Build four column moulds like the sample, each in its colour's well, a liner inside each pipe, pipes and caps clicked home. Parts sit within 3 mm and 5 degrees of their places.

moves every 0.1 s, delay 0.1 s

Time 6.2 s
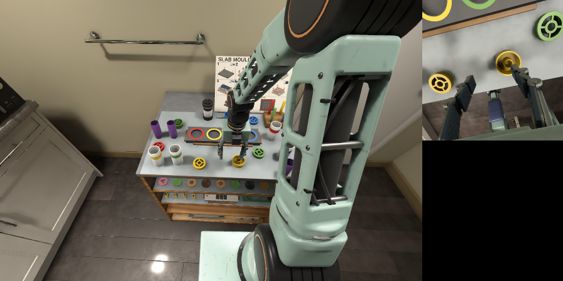C550 R522647356499600499600501500075e533508304

R515503502
R507503501
hold
R500500500501501499500
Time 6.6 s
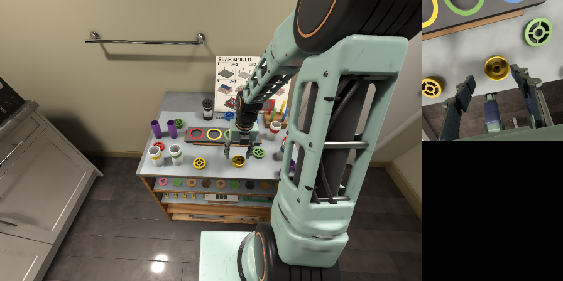C550 R528648357499600499600501500075e537509305

hold
R500500500500500500500
hold
R500500500
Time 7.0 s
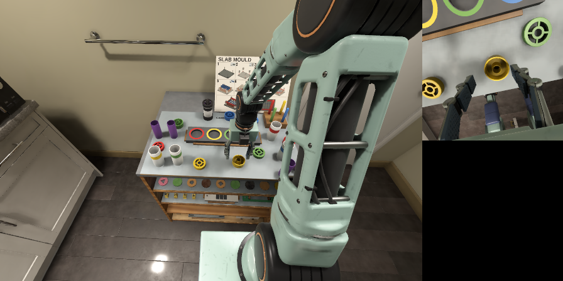C550 R528648357500600500600500500075e536508305

hold
R505500500
R509500501
R508500501
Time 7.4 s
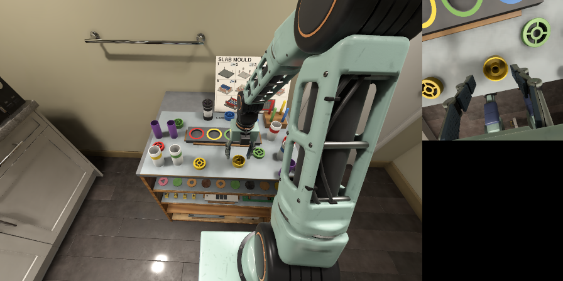C550 R529648357500600500600500500075e537508305

hold
hold
hold
R499508500
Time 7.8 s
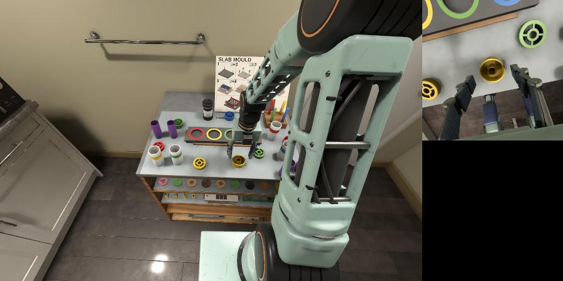C550 R531648357500600500600500500075e538508305

R499517500
R500520500
R500517499500499500479
R500511499
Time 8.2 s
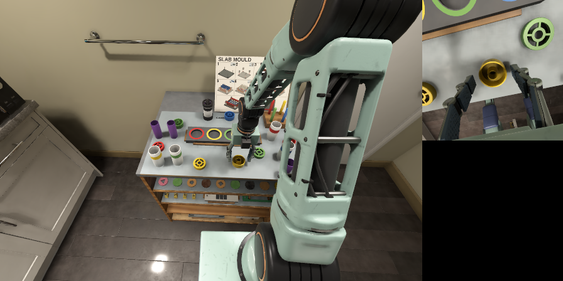C550 R530654357500600499600500500075e537511309

R500505500
hold
R500500500
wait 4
R498490503
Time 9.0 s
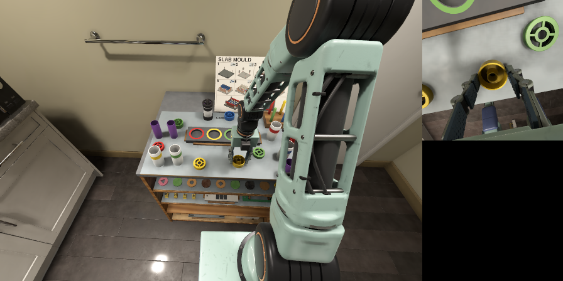C550 R530657357500600500600500501056e537513311

R496481507
R489480516
R482485526
R476491535
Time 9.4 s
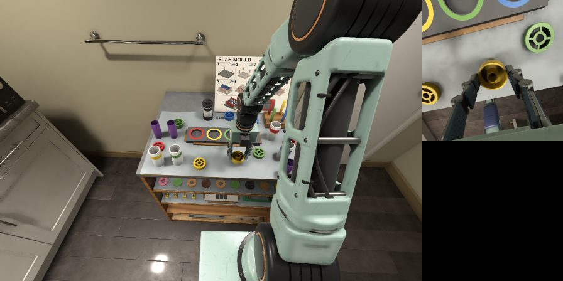C550 R528651361500600500600500500056e536511309

R473495539
R472498541
R473499540
R474500537501499500500
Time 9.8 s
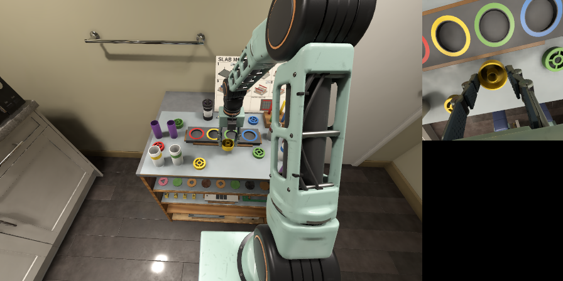C550 R517648376500600499600500501056e531516316

R477500533
R480500529
R484501524
R488502518
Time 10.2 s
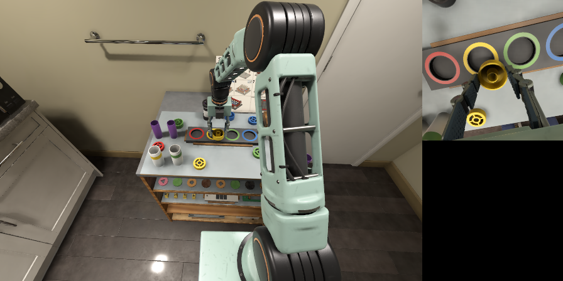C550 R507648390500600499600500501056e526525325

R492503512
R496503506
hold
hold
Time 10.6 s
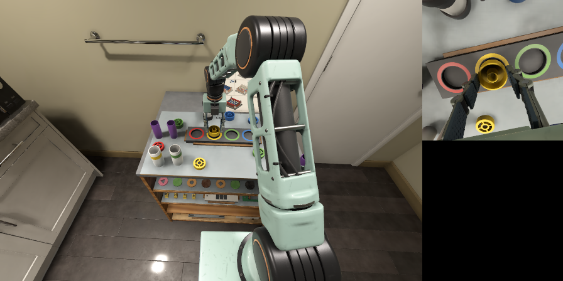C550 R503649396500600499600500501056e524529328

hold
R500504500
R501508500
R501512500
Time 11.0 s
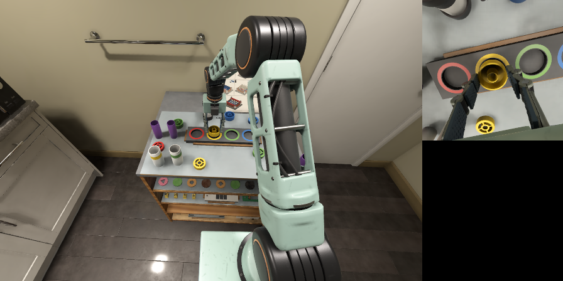C550 R502650397500600500600500501056e524529328

R500513500
R500510499
R500503500
hold
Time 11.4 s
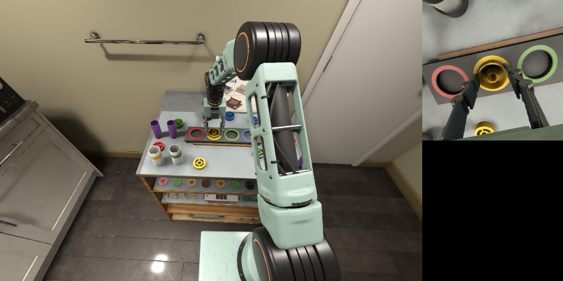C550 R503655396500600500600500501056e524531330

hold
R500501500500500500512
hold
hold
hold
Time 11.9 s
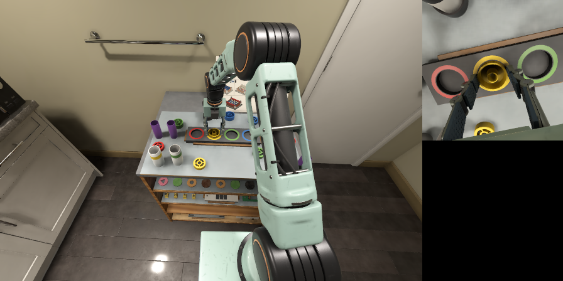C550 R503655396500600500600500501063e524531330

hold
hold
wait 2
R499489500500499500500
R497478501
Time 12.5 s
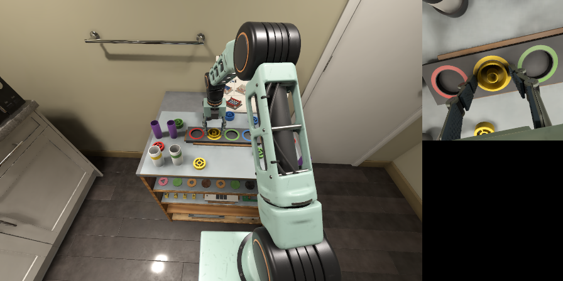C550 R503655396500600500600500502068e524531330

R490471505501498500500
R480472509501496500503
R468477513502495500500
R460484516502495500505
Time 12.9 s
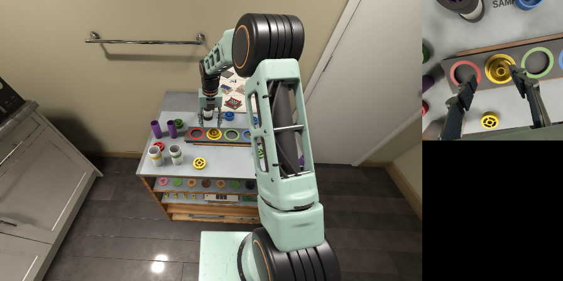C550 R496642399500600501600500506071e523528327

R454490519502494500500
R454496520503494500500
R454501519503493501500
R455504519503493501500
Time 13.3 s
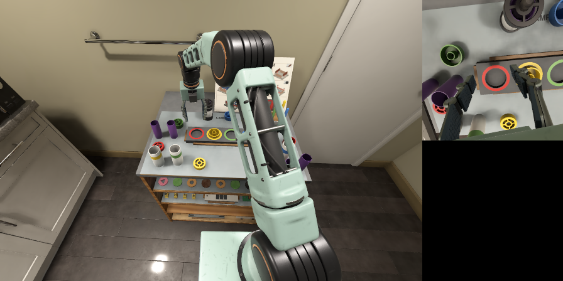C550 R477639407499600505599500515074e514534330

R458507518503494501500
R463509515503495500500
R470511512503496500500
R476513511502497501500
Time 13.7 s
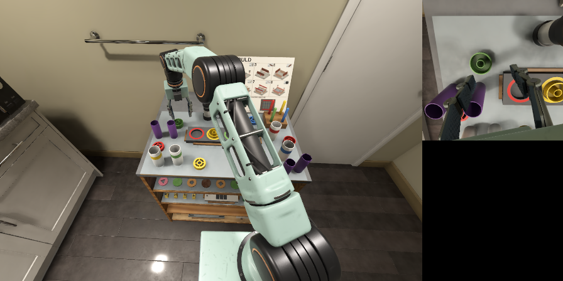C550 R459642414499600508597500523074e504547334

R485515507502498501500
R492515504
R496509502501499501500
R499503501
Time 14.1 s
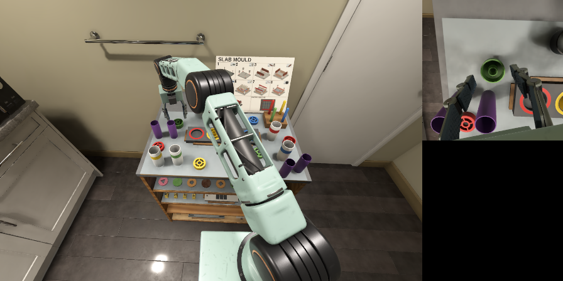C550 R454647416498600510597500526074e499556336

hold
R500499500500500500500
hold
R500500500
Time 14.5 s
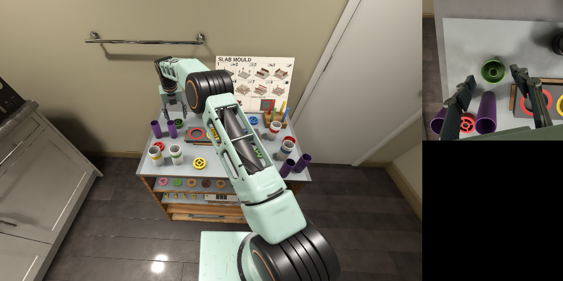C550 R453648417497599510596500526074e499556337

R500501499
R500508500
R501516501
R501519501
R500517500500500500480
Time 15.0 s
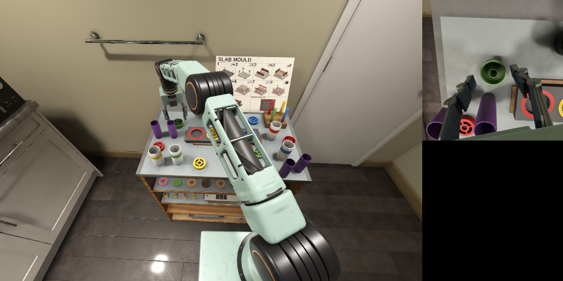C550 R453652417497599510596500526074e499558337

R500510500
R500505500
hold
hold
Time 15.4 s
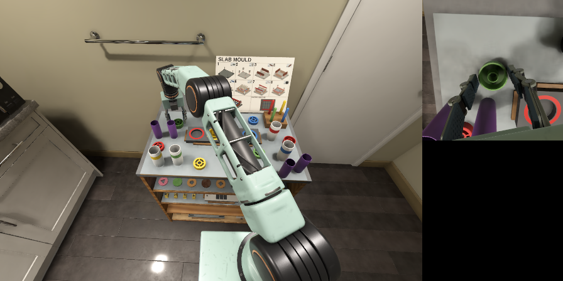C550 R454656417497599510596500526062e498560338

hold
hold
R503489499
R508478498
R520473494
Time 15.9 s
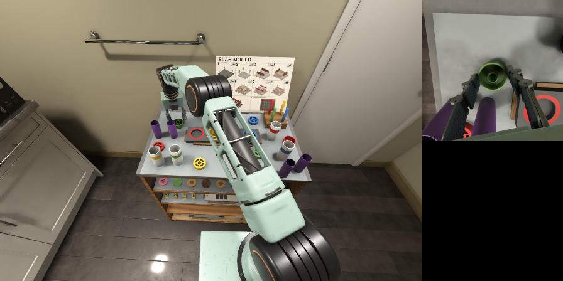C550 R454655416497599510596500526056e499559337

R532476490
R543479487
R549483485e534461489
R552487484
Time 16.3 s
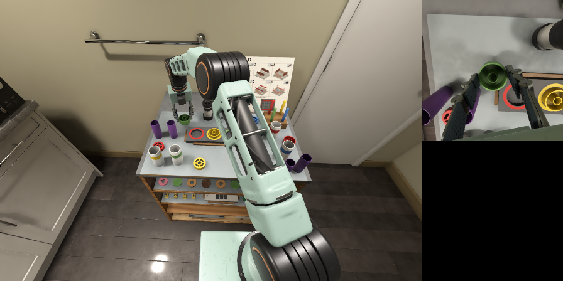C550 R467645413497599510596500526056e507543334

R552491484
R552493484
R552496484499499500500
R552498484
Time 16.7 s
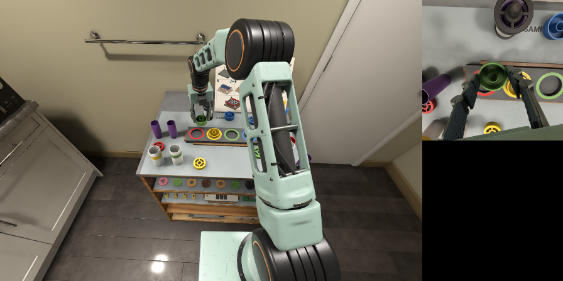C550 R486641407497599511596500527056e522529328

R551501484
R547504485
R543507487
R538510489
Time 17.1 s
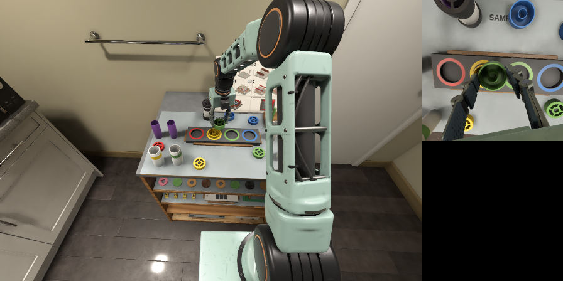C550 R511641400496599510596501527056e533522322

R529513491
R518515494
R510515497
R504510499
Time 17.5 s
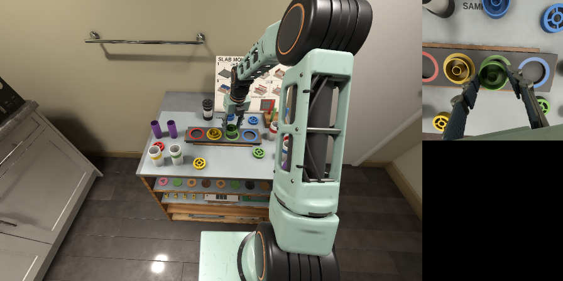C550 R524646396497599510596501527056e539521322

hold
hold
hold
R500504501500500499500
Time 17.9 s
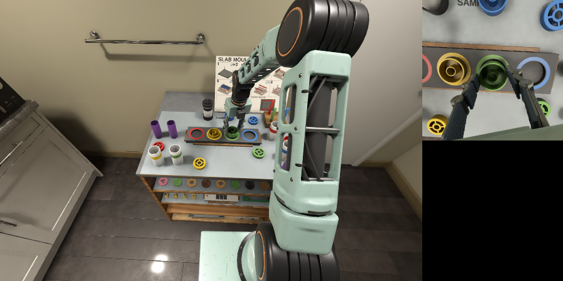C550 R525649396497599510596500527056e540522323

R500509501
R499513500
R500513500
R500509499
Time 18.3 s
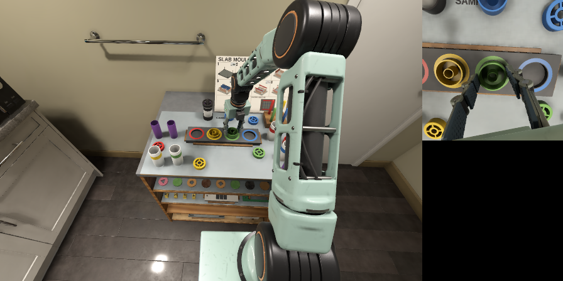C550 R525652396498599510596499527056e539524324

R500503500
hold
hold
R500501500500500500512
hold
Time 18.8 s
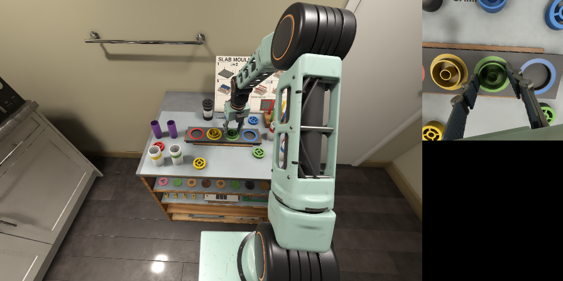C550 R525654396498599510596500527056e539525325

hold
hold
hold
hold
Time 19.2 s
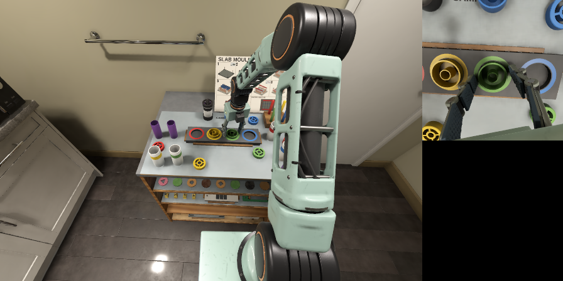C550 R525654396498599510596500527068e539525325

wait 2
R500489502
R500480506
R499480519
R499486532500500500505
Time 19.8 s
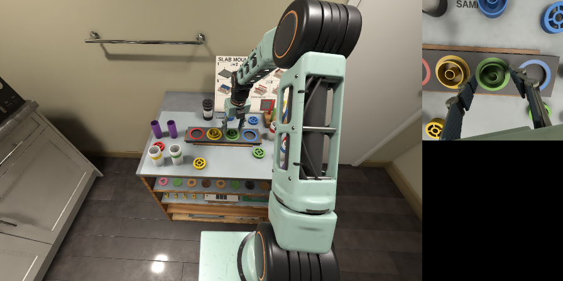C550 R525649398498599510596499527068e539524324

R499493541
R500496545500500500504
R500498544
R500500541
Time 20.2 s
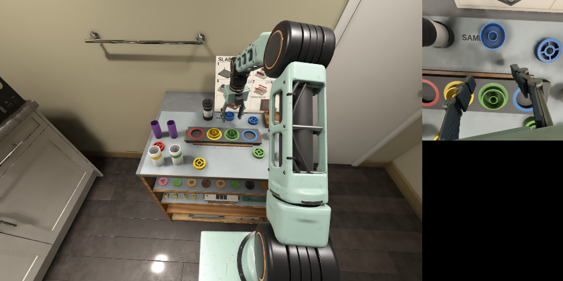C550 R525645416498600509596500527075e538532332

R499502536
R499503529
R500505522
R500506515
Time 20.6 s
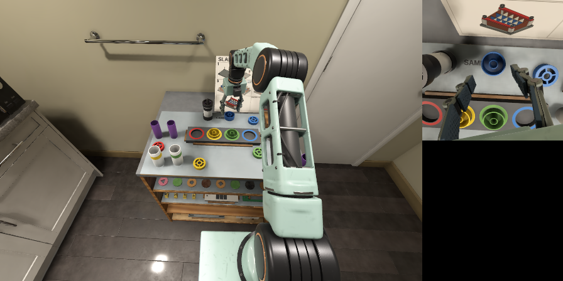C550 R524646430498600509596500527075e537546340

R500504507501501500500
R500501502
hold
hold
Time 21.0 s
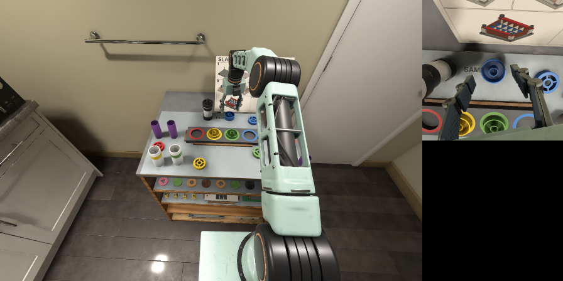C550 R524648433498599510596500526075e536552343

R501508501
R501517501
R501521500
R500518500500500501478
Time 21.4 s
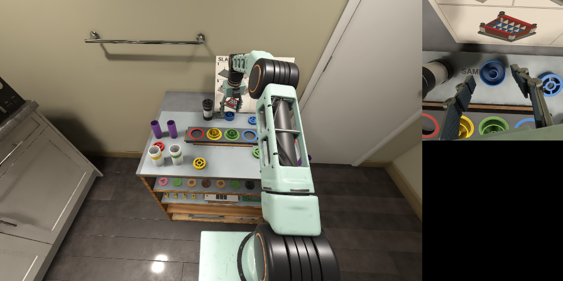C550 R525653433498599510596500526075e536553343

R500510500
R500504500
R500501500
R500500500
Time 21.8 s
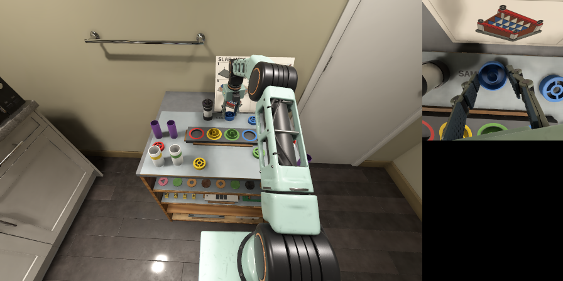C550 R525657433497599510596501526056e537556344

hold
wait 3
R503490496
R506480490
R513478479
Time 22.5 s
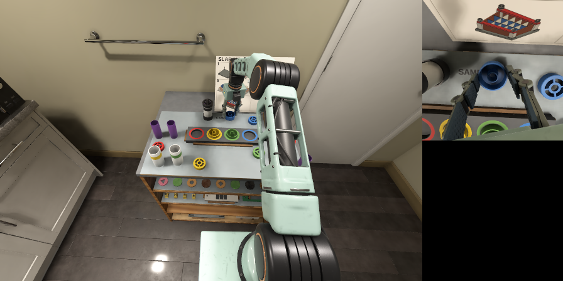C550 R526654432497599510597500526056e537554343

R519483467
R525488459
R526492455500501500500
R526496456
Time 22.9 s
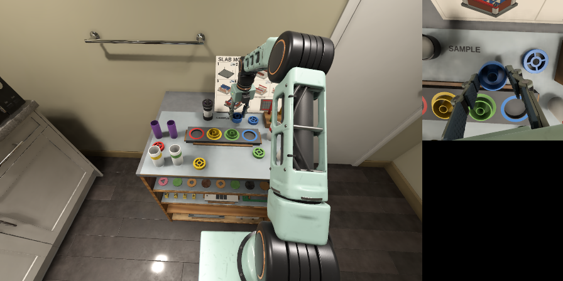C550 R534647417497599511597500526056e542537335

R524498459
R521500464
R518502469
R513505478
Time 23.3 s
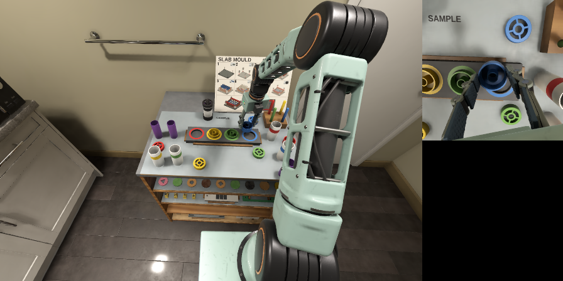C550 R544647401497599511597500525056e548525324

R509507485
R504504493
hold
hold
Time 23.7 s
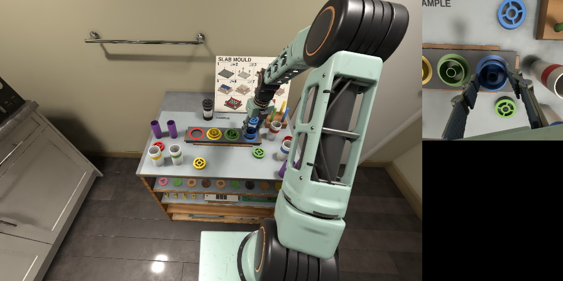C550 R548649395497599511597500526056e550522321

hold
R500505500499501500500
R500510500
R500514501
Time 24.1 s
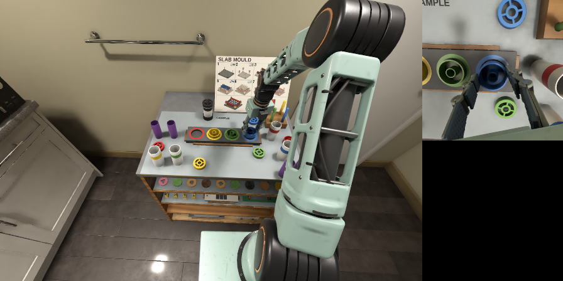C550 R548650395497599510597500525056e550523321

R500513501
R500509500
hold
hold
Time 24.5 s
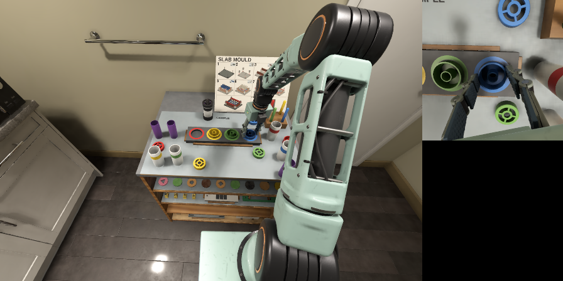C550 R548654395497599510597500525056e550525324

R500501500500500500512
hold
hold
hold
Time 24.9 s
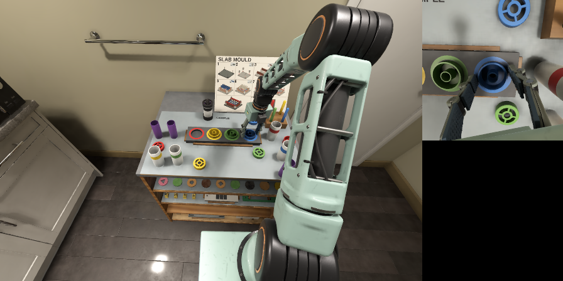C550 R548655395497599510597500525068e550525324

hold
hold
R500488500
R501476499
R504466499500499500500
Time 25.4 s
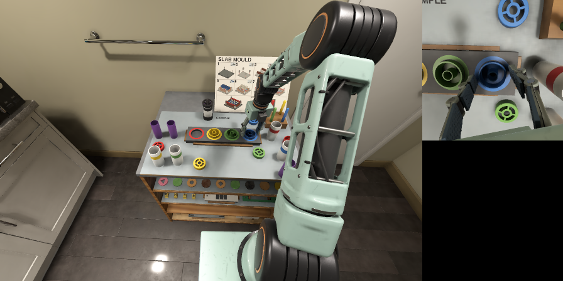C550 R548651395497599510597500525068e550524323

R508461498499499500503
R517459497498499499500
R527461496498499499504
R538469494497498500500
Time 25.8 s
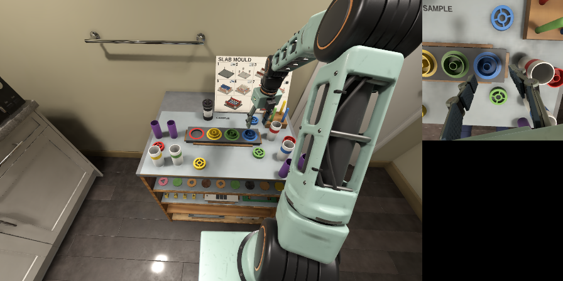C550 R553634394498600508596500526068e551517315

R546480492497498500506
R551491491497499499500e522503495
R552499491498499499500
R550508491498498499500
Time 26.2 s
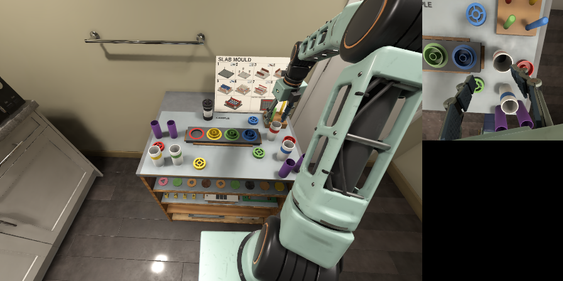C550 R573626391499600505596500528074e558516311

R546516491498498499500
R537525493498499499500
R528530495498499499500
R518531497
